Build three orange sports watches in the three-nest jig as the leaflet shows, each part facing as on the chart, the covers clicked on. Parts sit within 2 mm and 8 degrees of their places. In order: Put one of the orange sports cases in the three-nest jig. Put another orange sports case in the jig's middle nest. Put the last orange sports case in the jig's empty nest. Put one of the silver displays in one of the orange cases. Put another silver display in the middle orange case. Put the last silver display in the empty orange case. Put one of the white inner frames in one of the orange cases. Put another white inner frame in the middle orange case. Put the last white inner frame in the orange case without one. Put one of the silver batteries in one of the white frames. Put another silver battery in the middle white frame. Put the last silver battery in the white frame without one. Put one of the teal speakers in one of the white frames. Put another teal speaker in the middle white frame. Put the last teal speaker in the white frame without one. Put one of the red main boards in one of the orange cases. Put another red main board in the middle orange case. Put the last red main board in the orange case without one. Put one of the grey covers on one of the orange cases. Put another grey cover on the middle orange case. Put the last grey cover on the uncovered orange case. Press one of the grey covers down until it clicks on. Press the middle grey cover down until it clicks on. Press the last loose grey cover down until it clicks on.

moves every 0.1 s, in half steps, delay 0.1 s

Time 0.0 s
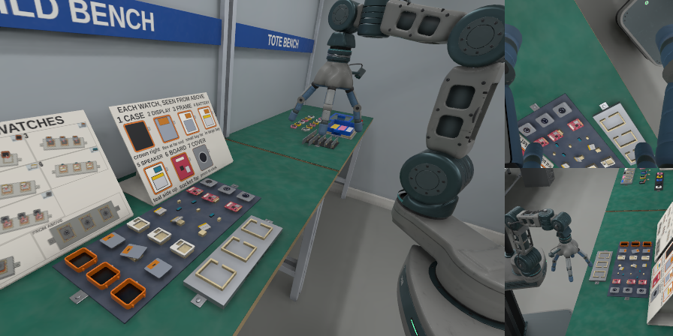C525 R553547432500600500471500404160t500407658i593500658m500593658r407500658e600490378

hold
B505500497
B517500489
B532499478
B544499469
R499502502 B551498465
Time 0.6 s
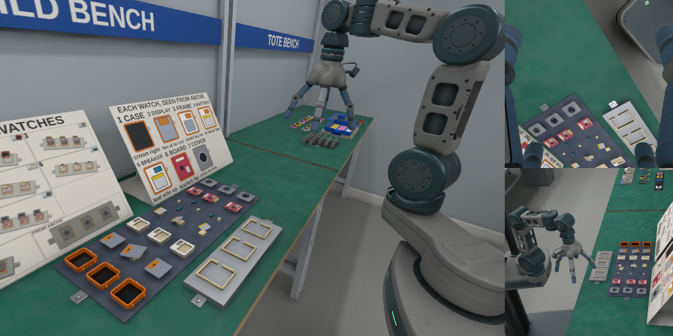C525 R548547438500600500466500406160t500407658i593500658m500593658r407500658e595490381

B554498464
B551498466
B542499473
B528499482
R501498498 B513500492
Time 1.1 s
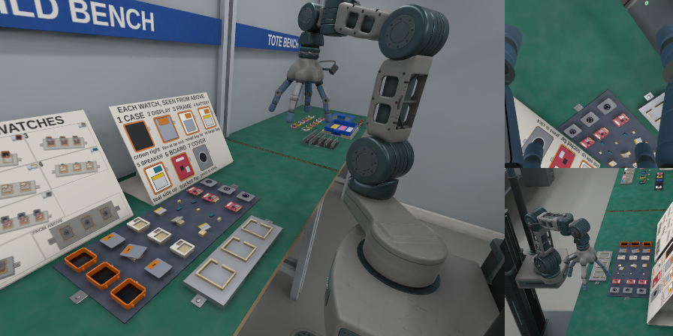C525 R537547456500600500455500411160t500407658i593500658m500593658r407500658e577490394

hold
hold
hold
R500500500
hold
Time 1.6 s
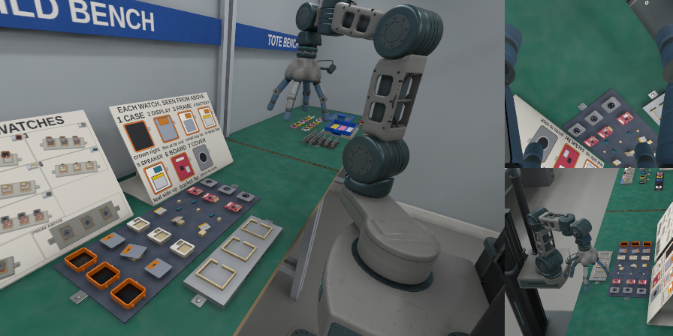C525 R537547457500600500455500411160t500407658i593500658m500593658r407500658e574490396

hold
hold
hold
Ri505500498r495500498
Ri514500493r486500493
Ri519500489r481500489
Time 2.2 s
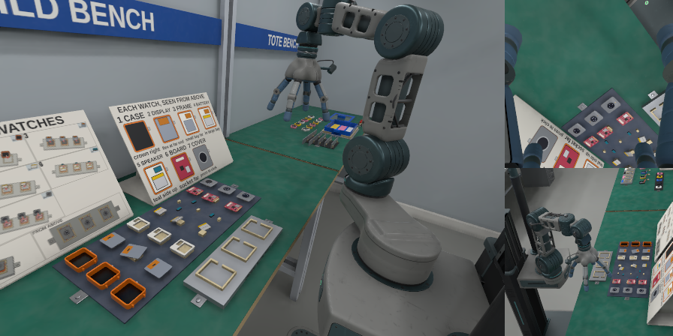C525 R537547457500600500454500411160t500407658i596500657m500593658r404500657e574490396

Ri520500488r480500488
Ri518500488r482500488
Ri513500490r487500490
hold
hold
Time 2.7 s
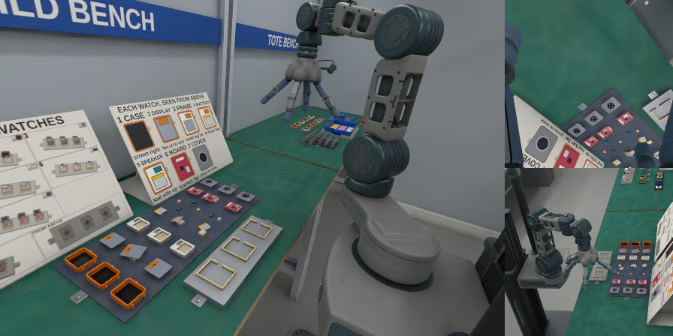C525 R537547457500600500454500411160t500407658i622500640m500593658r378500640e574490396

R493506483500504500500t500504500m500496500
R482514463500510500500t500512500m500488500
R472522441500516500500t500512500
R464528426500518500500t500511499m500489499
R459532412500518500500t500511500m500490500
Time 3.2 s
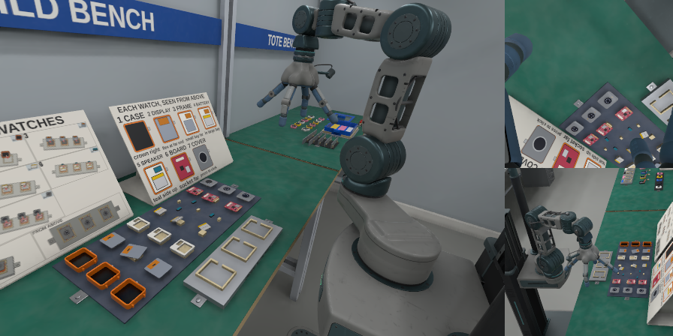C525 R533550448500600500447500415144t500419658i624500638m500582658r376500638e575490392

R455534404500520500500t500512500m500489500
R453536402500520500500t500512500m500488500
R455536402498518499500t500511500m500489500
R455536402498518499500t500512500m500489500
R453536402497518501500t500512500m500489500
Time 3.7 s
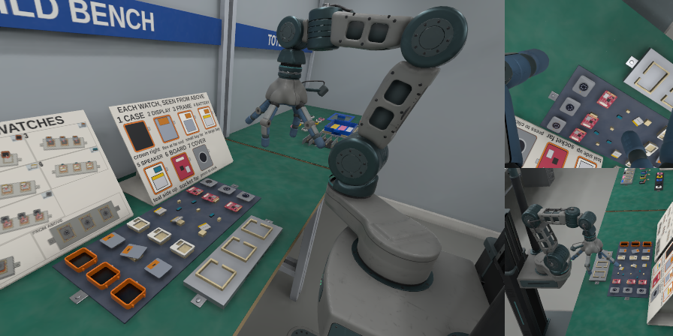C525 R520561420500600501431501427106t500439658i624500638m500564658r376500638e579493380

R453536402497518501500t500511500m500489500
R453536402497520501500t500505500m500489500
R453538402498520499500t500503500m500495500
R453538402498518499500m500495500
R453536402497518501500t500505499i499500500m500495499r501500500
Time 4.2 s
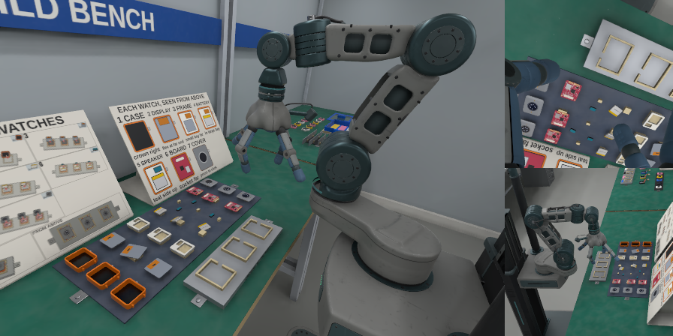C525 R509570397501600501420501440084t500449658i624500638m500552658r376500638e578495377

R453536402497518501500t500501500i500500499m500499500r500500499
R453536402497520501500i500500499m500499500r500500499
R453536402497520501500i501500500r499500500
R453536402497518501500
R455536402497518501500
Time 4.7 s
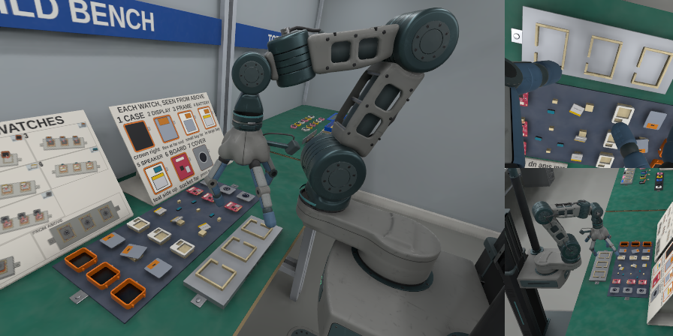C525 R495581369500600501410501456079t500451658i624500638m500549658r376500638e564494374

R457532411499518502500
R461528423499518502500
R470522440497516501500
R481514460497510501500
R491506481
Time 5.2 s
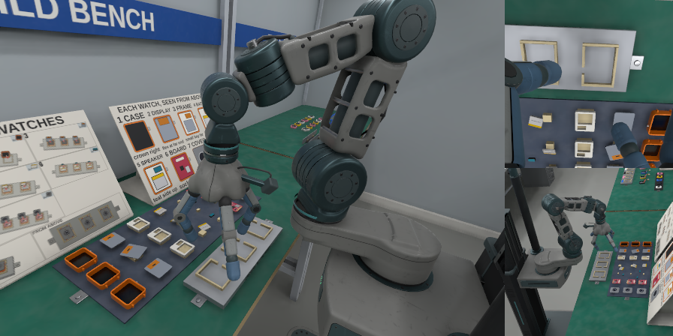C525 R487588350500600501405500470079t500451658i624500638m500549658r376500638e550491366

hold
R498500499500500500500
hold
hold
R489504496498510499500t500512500m500488500
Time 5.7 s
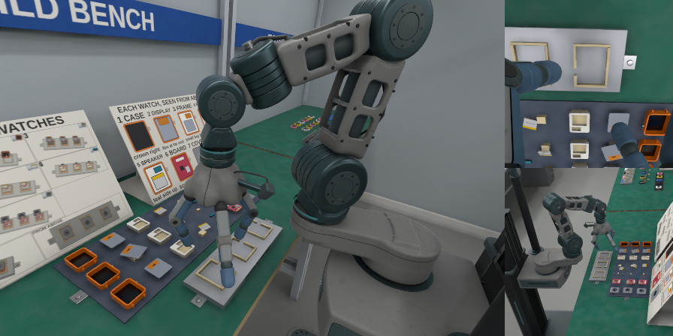C525 R486588350500600501404500470079t500451658i624500638m500549658r376500638e549491366

R476510490498520499500t500503499m500495499
R457518482500528500500t500503500m500496500
R445524476502532501500t500501500m500499500
R439526475499536502500t500506499i499500501m500493499r501500501
R439526475499536502500t500504500i500500499m500496500r500500499
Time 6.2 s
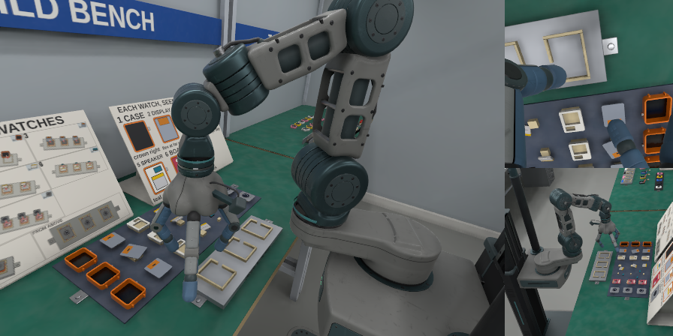C525 R476592346501600500400501492065t500458657i624500638m500542657r376500638e538490361

R439524475499536502500t500502500i499500500r500500499
R437524472499536502500t500505499i497500503m500493498r503500503
R437526472499536502500t500501500i501500500m500498500r499500500
R439524475499536502500t500504499i498500502m500493498r502500502
R441522475499536502500t500499501i502500498m500502501r499500499
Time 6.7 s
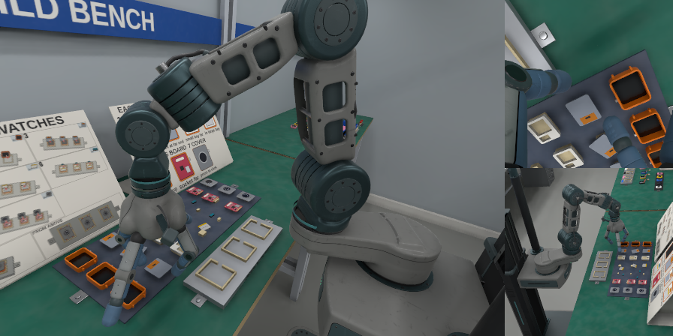C525 R460599339501600500403501526053t500463657i623500639m500535656r377500639e520493352

R445520476499534502500m500503501r499500499
R461514484501526503500i502500498
R478508491501518503500
R491502495499510502500
hold
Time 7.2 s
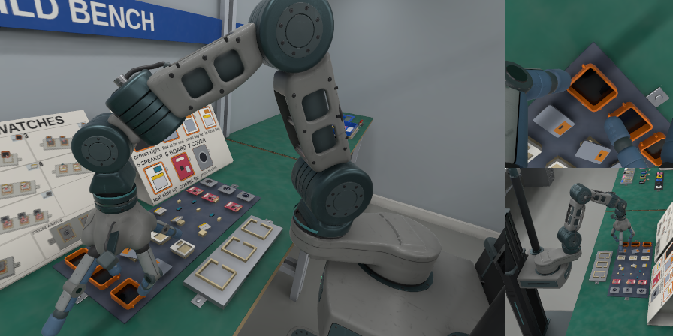C525 R449603334500600500413500548056t500463658i624500638m500537657r376500638e508497347

hold
hold
hold
R500502500
R498506499
R499510497
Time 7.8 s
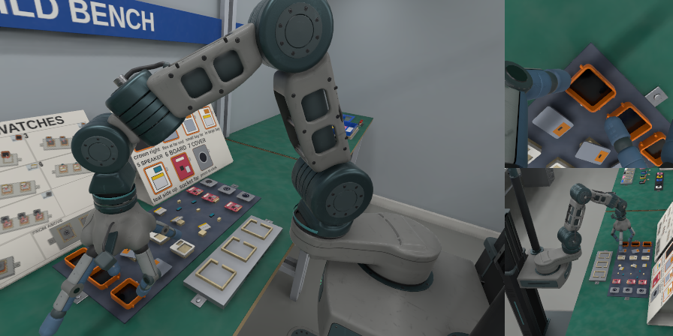C525 R449603334500600500413500549056t500463658i624500638m500537657r376500638e508497347

R499510497500498500500
R501510498
R500512500
R500512500
R500512500
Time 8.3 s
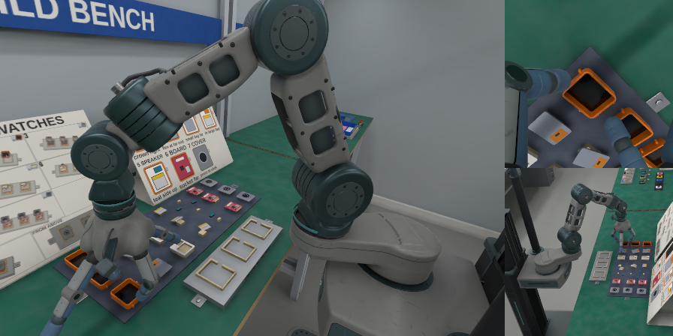C525 R449606333500600500412500548056t500463658i624500638m500537657r376500638e506498346

R500510500
R500510500
R500510500
R500512500
R500512500
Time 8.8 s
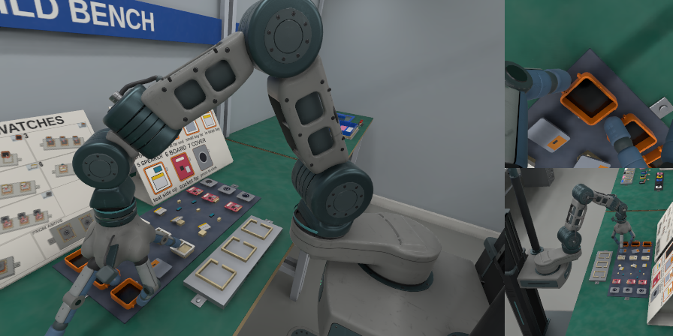C525 R449609333500600500412500548056t500463658i624500638m500537657r376500638e505499346

R500510500
R500510500
R500500500
hold
Rm500501501
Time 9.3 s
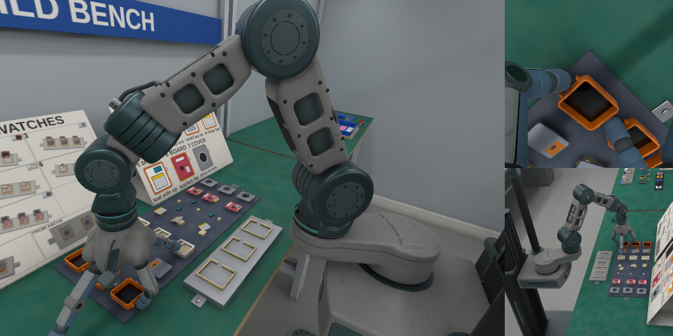C525 R449610333500600500412499548055t500463658i624500638m500537657r376500638e504500346

hold
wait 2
R500496500
R500492500
hold
hold
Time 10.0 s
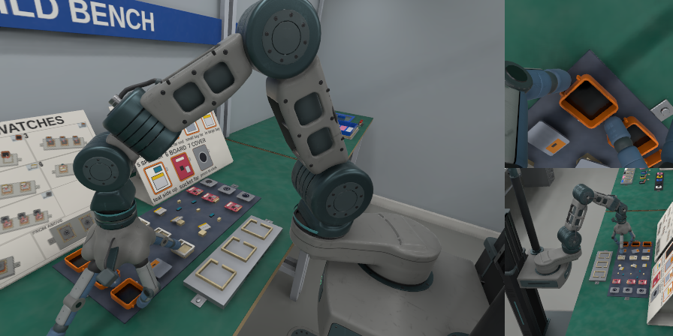C525 R449609333500600500412500548056t500463658i624500638m500538658r376500638e504500346

hold
Rt500505500m500494500
hold
Rt500505500m500494500
Rt500501499m500498499
Rt500503499i497500503m500495498r503500502
Ri495500504r505500505
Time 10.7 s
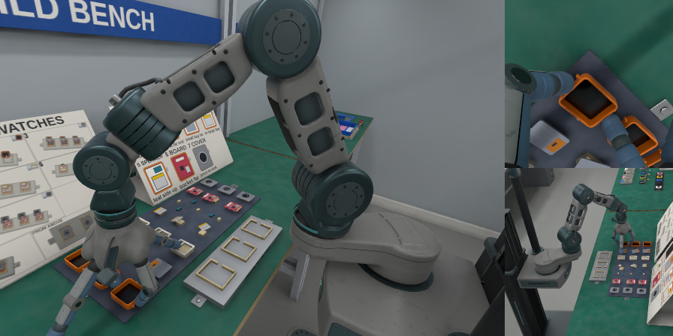C525 R449609333500600500412500548048t500466657i624500638m500534658r376500638e504499346

Ri494500505r506500505
Ri494500505r506500505
R500498500
R500490500i496500503r503500503
R501480503
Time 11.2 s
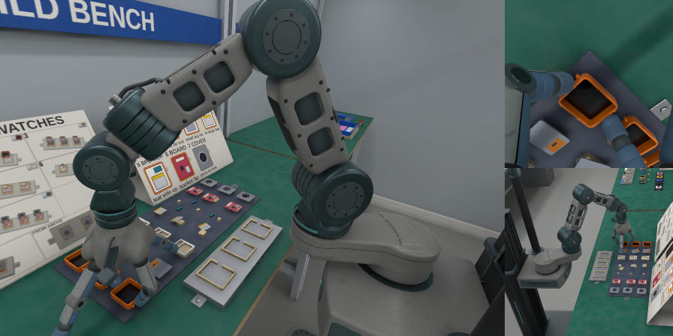C525 R449609333500600500412500548048t500467658i616500644m500533658r384500645e504499346

R512466510
R526456523i499500501r498500498
R551462545
R571478562
R580492571
